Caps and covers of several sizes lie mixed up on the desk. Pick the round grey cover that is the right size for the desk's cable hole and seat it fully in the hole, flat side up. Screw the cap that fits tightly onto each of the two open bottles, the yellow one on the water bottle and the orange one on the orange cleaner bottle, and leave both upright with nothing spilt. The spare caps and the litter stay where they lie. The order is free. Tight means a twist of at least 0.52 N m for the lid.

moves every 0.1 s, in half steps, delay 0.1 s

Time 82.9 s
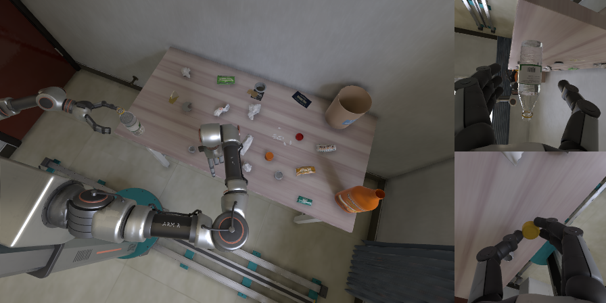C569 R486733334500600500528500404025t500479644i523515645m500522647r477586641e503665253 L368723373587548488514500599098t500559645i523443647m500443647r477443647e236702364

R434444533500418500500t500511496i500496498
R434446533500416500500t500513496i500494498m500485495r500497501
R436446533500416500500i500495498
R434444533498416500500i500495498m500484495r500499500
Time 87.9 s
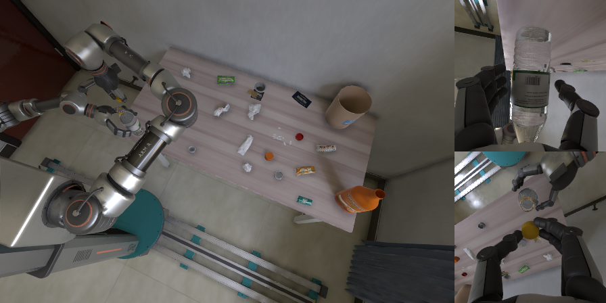C569 R396683378500600500431500572025t500479645i523514645m500522647r477577645e467643338 L388728371587548488514500599082t500552645i523452647m500452647r477452647e256710369

Rt500508498i500497499 Lt500496500i500505500m500505500r500505500
Lt500496500i500505500m500505500r500505500
Li500505500m500505500r500505500
Lt500496500i500505500m500505500r500505500
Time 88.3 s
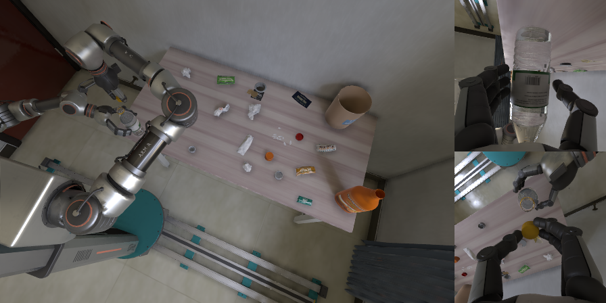C569 R396683378500600500431500572025t500478645i523514645m500521647r477577645e467643338 L388728371587548488514500599073t500548645i523458647m500458647r477458647e256710369

Lt500496500i500505500m500505500r500505500
Lt500496500i500505500m500505500r500505500
Lt500495500i500505500m500505500r500505500
Lt500495500i500505500m500500499r500505500
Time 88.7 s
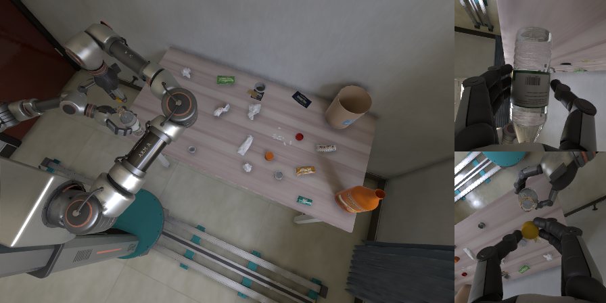C569 R396683378500600500431500572025t500478645i523514645m500521647r477577645e467643338 L388728370587548488514500599064t500544645i523463647m500462647r477463647e256710369

Lt500495500i500505500m500499500r500505500
Lt500500499i500501500r500505500
Lt500494499i500503499m500503500r500503499
Lt500482497i500509498m500510499r500508498
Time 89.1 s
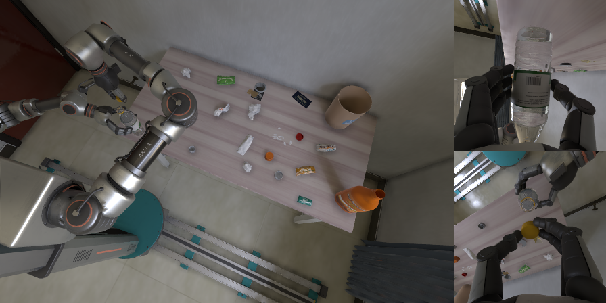C569 R396683378500600500431500572025t500478645i523514645m500521647r477577645e467643338 L388728370587548488514500599063t500542645i523466647m500462647r477467647e256710369

Lt500470493i500515497m500516497r500514497
Lt500468491i500517496m500516497r500516496
Lt500468491i500519496m500517497r500518496
Lt500469491i500519496m500518497r500519496
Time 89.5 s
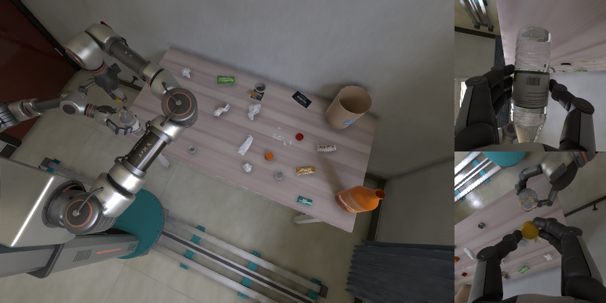C569 R396683378500600500431500572025t500478645i523514645m500521647r477577645e467643338 L388729371587548488514500599053t500537644i523468646m500466646r477469646e256710369

Lr500518496
hold
R497502496
R493506491
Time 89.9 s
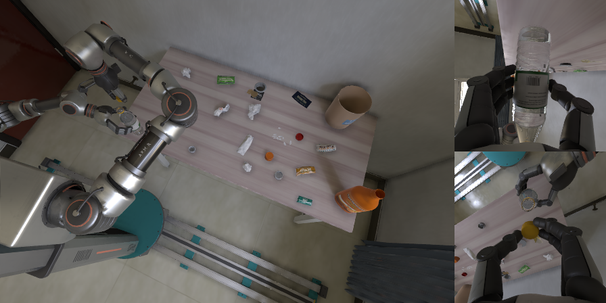C569 R396683378500600500431500572025t500478645i523514645m500521647r477577645e467643338 L388729371587548488514500599050t500537644i523470646m500468646r477471646e256710369

R486512484
R479520477
R479526477
R483526482
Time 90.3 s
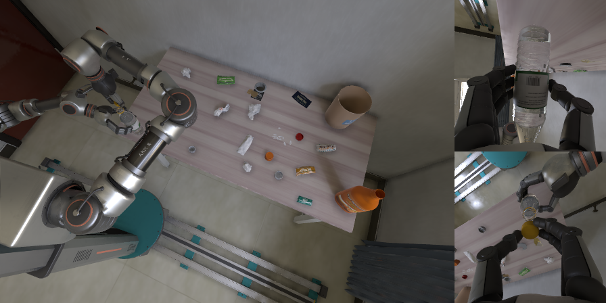C569 R393687374500600500431500572025t500478645i523514645m500521647r477577645e467644339 L388729371587548488514500599050t500536644i523470646m500469646r477471646e256710369

R490526489
R497524496
R500520500
R500516500
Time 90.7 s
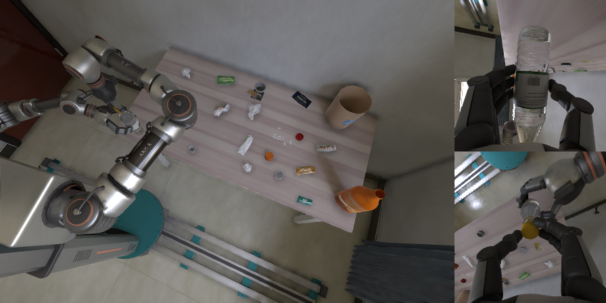C569 R391692372500600500431500572025t500478645i523514645m500521647r477577645e466647339 L388729371587548488514500599050t500536644i523470646m500469646r477471646e256710369

R500512500
R500508500
R500506500t500510497i500497498
Rt500511497i500496498m500487496
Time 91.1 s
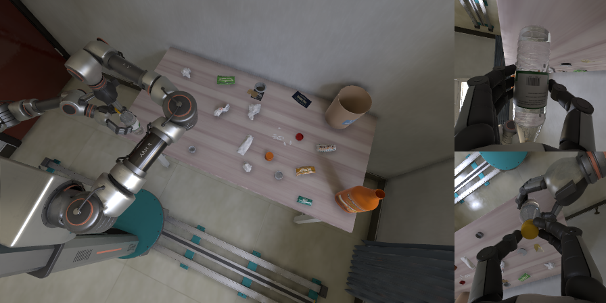C569 R391694372500600500431500572025t500478645i523514645m500520646r477577645e466649339 L388729370587548488514500599050t500536644i523470646m500469646r477471646e256710369

Rt500513496i500495498m500486495
Rt500514495
hold
R502504500498512500500t500521491i500489495m500480492r500502499
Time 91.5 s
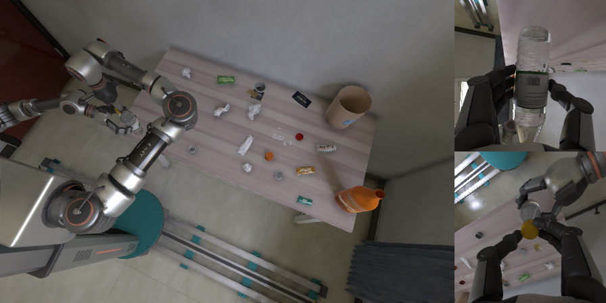C569 R391694372500600500431500572024t500479645i523513644m500520646r477577645e466649339 L388729370587548488514500599050t500536644i523470646m500469646r477471646e256710369

R504504499498532500500t500528487i500483492m500474489
R504504497500556500500t500528487r500501500e502494498
R503504495500582500500m500474489
R501502496500596500500r500499501
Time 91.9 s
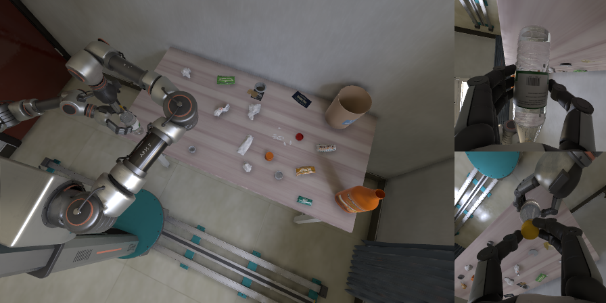C569 R391695371500600500456500590022t500480644i523513644m500520646r477579644e467648339 L388729370587548488514500599050t500536644i523470646m500469646r477471646e256710369

R501502496500602500500
R501502496500602500500
R499502494500602500500
R497502494500602500500e504490497
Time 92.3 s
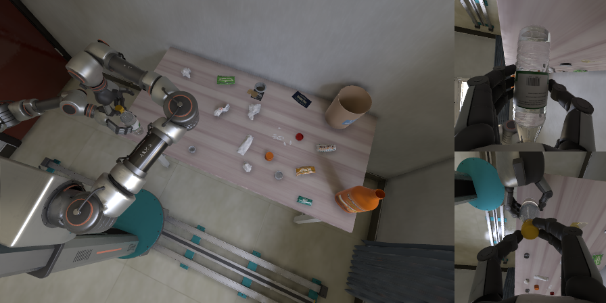C569 R392695370500600500530500595022t500480644i523513644m500520646r477578645e467648338 L388728371587548488514500599050t500536644i523470646m500469646r477472646e256710369

R497502496500600500500
R498502498500600500500
R496502499500602500500
R496502499500602500500
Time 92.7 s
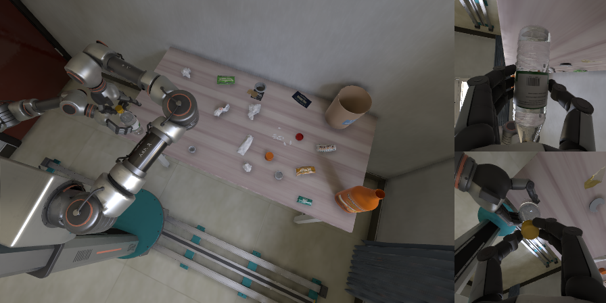C569 R391695369500600500588500548022t500480644i523513644m500520646r477578645e467646338 L388728371587548488514500599049t500536644i523470646m500469646r477472646e256710369

R496502499500600500500
R496502501500600500500
R494502501500602500500
R494502503500602500500e494488503
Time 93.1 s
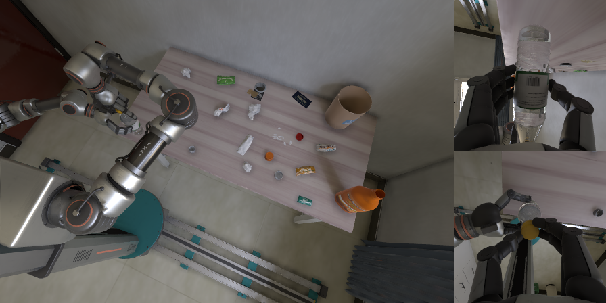C569 R390695369500600500596500474022t500480644i523513644m500520646r477578645e467645339 L388728371587548488514500599049t500536644i523470646m500469646r477472646e256710369

R496502503500600500500
R496502503500600500500
R499502504500600500500
R499500504500600500500
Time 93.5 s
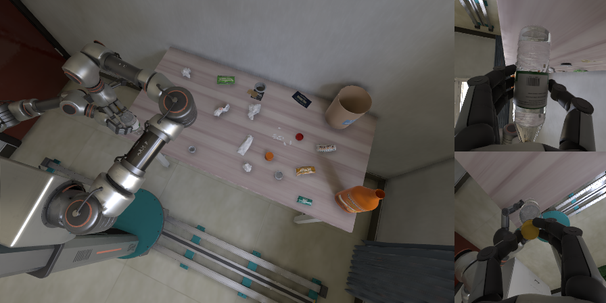C569 R389695370500600500551500414022t500480644i523513644m500520646r477578645e466643339 L388728370587548488514500599049t500536644i523470646m500469646r477472646e256710369

R499500504500602500500
R499502504500590500500
R501500504500568500500
R500500502500544500500
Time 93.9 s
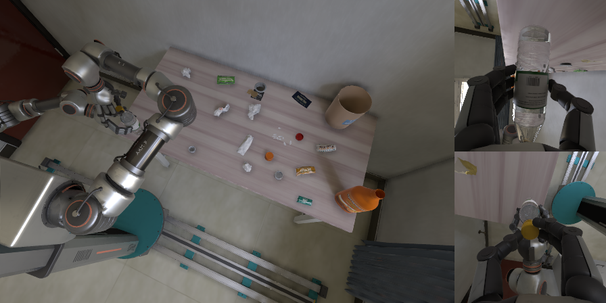C569 R388695371500600500484500401022t500480644i523513644m500520646r477578645e465642339 L388728370587548488514500599049t500536644i523470646m500469646r477471646e256710369

hold
R500500500500504500500
hold
hold
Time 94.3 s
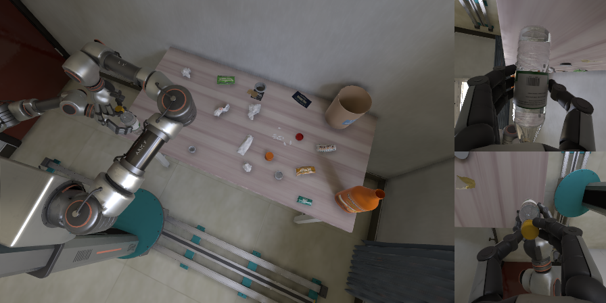C569 R388695371500600500471500404022t500480644i523513644m500520646r477578645e465642339 L388729371587548488514500599049t500536644i523470646m500469646r477471646e256710369

R502502502500542500500e500490498
R503502504500578500500
R500502502500556500500
R500502502500520500500
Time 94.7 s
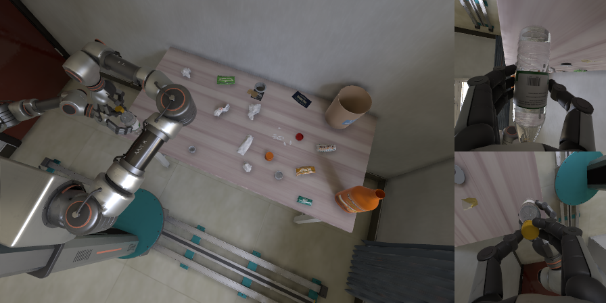C569 R389695371500600500441500420023t500480644i523512643m500520646r477578645e465640339 L388729370587548488514500599049t500536644i523471646m500469646r477472646e256710369

hold
Lm500514496r500514497
R500500500500504500500
R500500500500516500500
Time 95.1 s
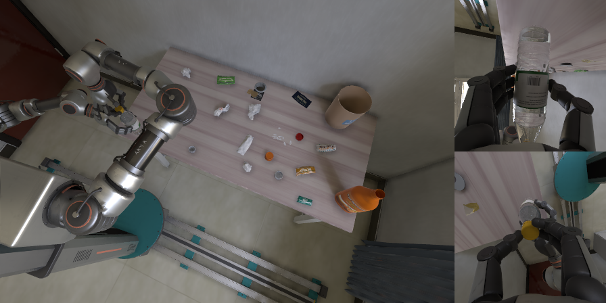C569 R389695372500600500438500422023t500480644i523511643m500520646r477578645e465640339 L388729370587548487515500599049t500536644i523471646m500469646r477472646e256710369

R502500500500528500500
R502500500500522500500i500486494m500473488
R500500500
hold
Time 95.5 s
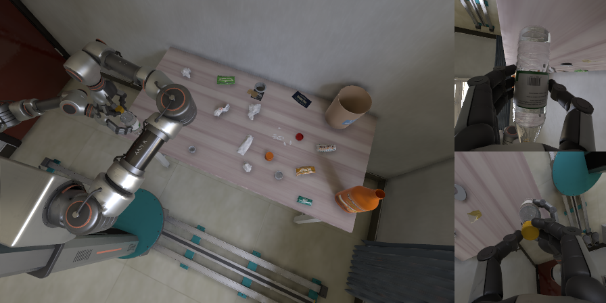C569 R389695372500600500428500431023t500480644i523511643m500520646r477578645e465640339 L388729370587548487515500599049t500536644i523471646m500469646r477472646e256710369

hold
R500500500502512500500
R500500500502520500500
R500500500500514500500
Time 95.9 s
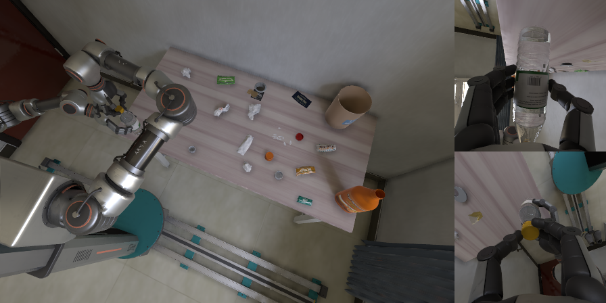C569 R389695372500600500425500434023t500480644i523511643m500520646r477578645e465640339 L388729370587548487515500599049t500536644i523471646m500469646r477472646e256710369

hold
R500500502500504500500
hold
R500500500
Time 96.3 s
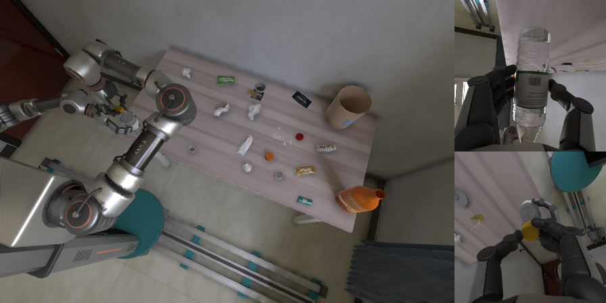C569 R389695372500600500423500437023t500480644i523511643m500520646r477578645e465640339 L388729370587548487515500599049t500536644i523471646m500470646r477472646e256710369

R500500500500512500500
R500500500502518500500
R500500500502514500500
hold
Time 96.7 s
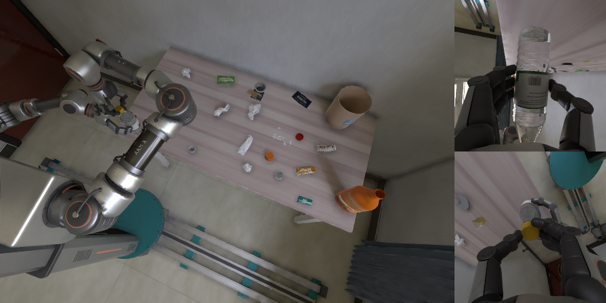C569 R389695372500600500419500442023t500480644i523510643m500520646r477578645e465639339 L388729370587548487515500599049t500536644i523471646m500470645r477472646e256710369

Rt500528487i500488495m500472488
R500500500500504500500
R500500500500506500500
R500500500500512500500
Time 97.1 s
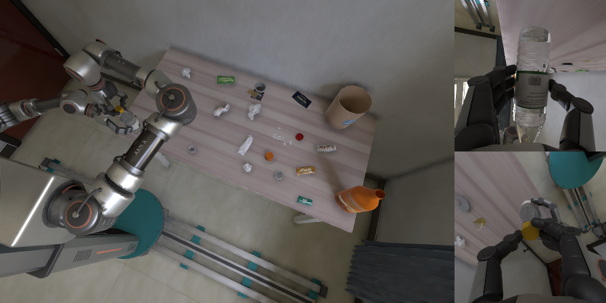C569 R389695372500600500418500443023t500480644i523510643m500520646r477578645e465639339 L388729370587548487515500599049t500536644i523471646m500470645r477472646e256710369

R500500502500518500500
R500500502502514500500
R500500500502508500500
hold
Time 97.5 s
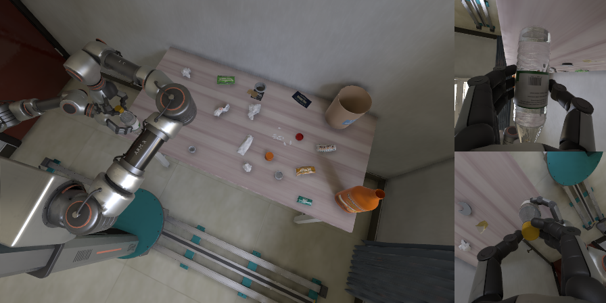C569 R389695372500600500414500449023t500480644i523510643m500521646r477578645e465639339 L388729370587548486516500599049t500536644i523471646m500470645r477472646e256710369

hold
R502500500500512500500
R502500500500520500500
hold
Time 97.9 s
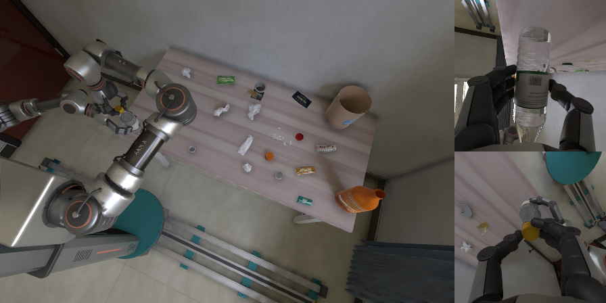C569 R389695372500600500412500453023t500480644i523510643m500521646r477578645e466639339 L388729370587548486516500599049t500536644i523471646m500470645r477472646e256710369

hold
Lt500470491m500512498
hold
R500500500500502500500t500521491i500492497m500478491
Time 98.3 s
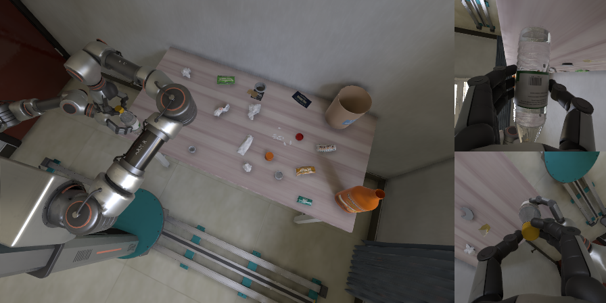C569 R389695372500600500411500455023t500480644i523510643m500521646r477578645e466639339 L388729370587548486516500599049t500536644i523471646m500470645r477472646e256710370

Rt500507498i500497499m500492498
Rt500499500i500501500m500500501
Rt500499500i500501500m500501500
Rt500498500i500502500m500501500
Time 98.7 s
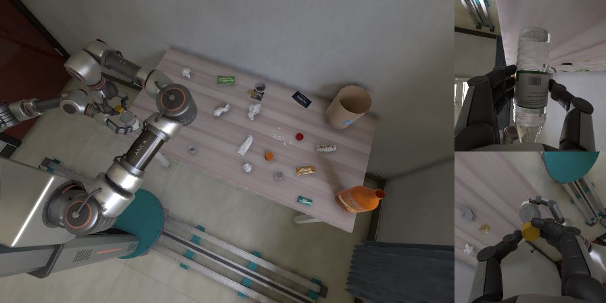C569 R389695372500600500411499455027t500478645i523511644m500523647r477578645e466639339 L388728370587548487515500599049t500536644i523471646m500470646r477472646e256710369

Rt500498500i500503500m500501499
Rt500495500i500509501m500504500r500504498
Rt500493500i500516503m500507500r500514492
Ri500517503m500505500r500519489
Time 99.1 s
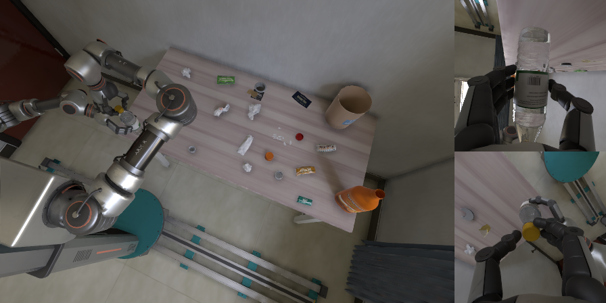C569 R389695372500600500410500456033t500475645i523516644m500526647r477580644e466639339 L388728370587548488514500599049t500536644i523471646m500469646r477472646e256710369

Ri500510502m500501500r500516490
Ri500503501r500511492
Rr500506495
Rr500504496
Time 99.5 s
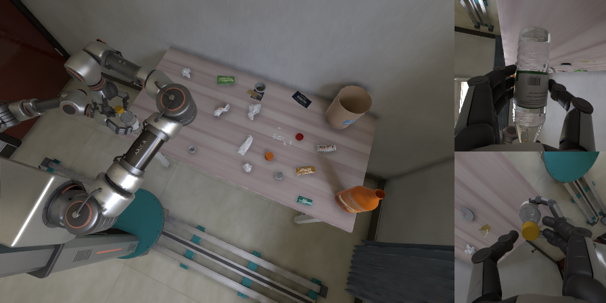C569 R389695372500600500410500456041t500470645i523528647m500529647r477599632e466639339 L388729371587548488514500599049t500536644i523471646m500469646r477472646e256710369

hold
Rr500502498
R498500500500494500500r500502498
R496500503500472500500
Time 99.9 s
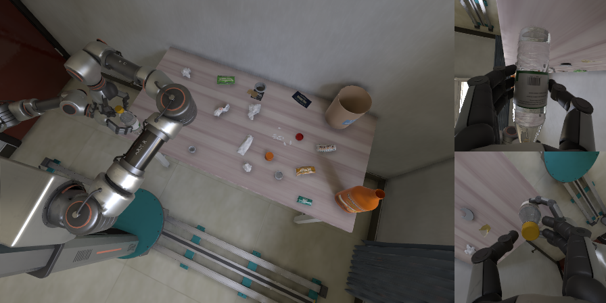C569 R389695372500600500411500455041t500470645i523528647m500528647r477599632e466639339 L388729371587548488514500599049t500536644i523471646m500469646r477472646e256710369

R492498503500448500500
R494498501500436500500
R496500499502438500500r500503498
R498500498502462500500
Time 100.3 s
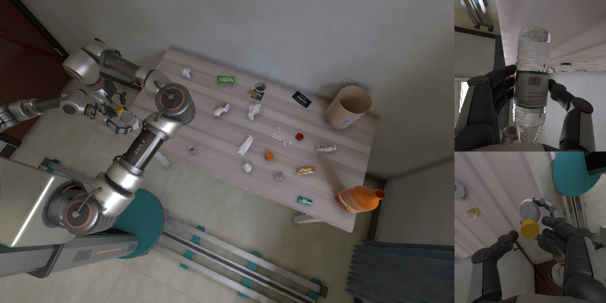C569 R388695372500600500434500425041t500470645i523528647m500528647r477598633e465640340 L388729371587548488514500599049t500536644i523471646m500469646r477472646e256710369

R500500498r500504496
R500500498500498500500
hold
R500500500
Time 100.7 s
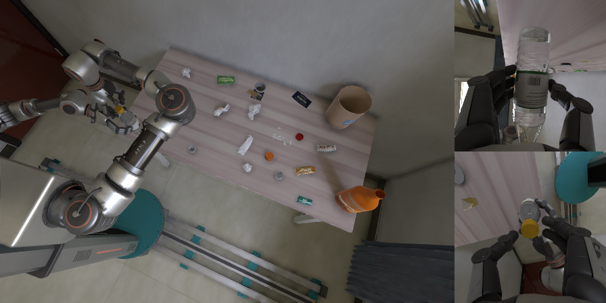C569 R388695372500600500443500418041t500470645i523528647m500528647r477602630e465641340 L388729371587548488514500599049t500536644i523471646m500469646r477472646e256710369

hold
hold
hold
R500500498
hold
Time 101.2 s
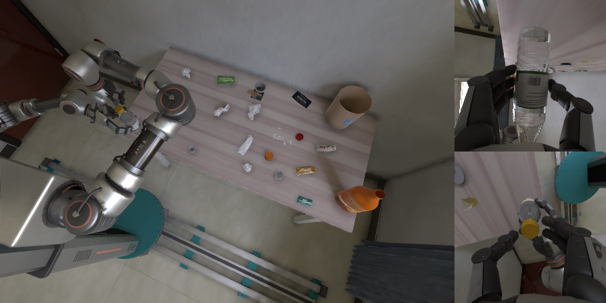C569 R388695372500600500443500418041t500470645i523528647m500528647r477602629e465641340 L388729371587548488514500599049t500536644i523471646m500469646r477472646e256710369

hold
hold
Rt500505500i500494500m500495500
hold
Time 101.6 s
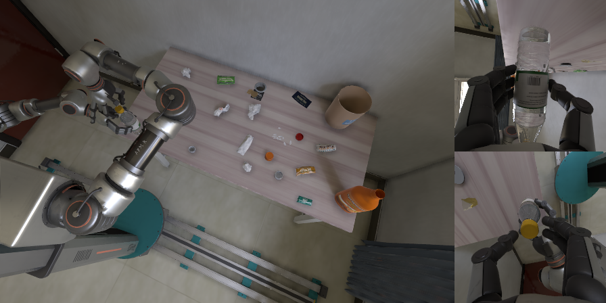C569 R388695372500600500443500418040t500470645i523528647m500528647r477602629e465641340 L388729371587548488514500599049t500536644i523471646m500469646r477472646e256710369

Rt500505500i500494500m500495500
Rt500505500i500494500m500495500
Rt500505500i500494500m500495500
Rt500505500i500494500m500495500
